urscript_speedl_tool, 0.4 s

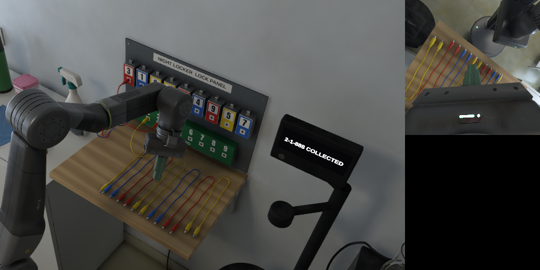R -28 846 798, -15 93 -34, -97 -21 -15, 0. Base. Camera 1858, 8 65 76, 99 -12 0

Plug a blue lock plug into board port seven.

speedl(in_tool([0.021, -0.072, 0.118, -0.23, 0.32, 1.47]), a=5)
rq_move(255)
set_base([0.000, 0.000, 0.000])
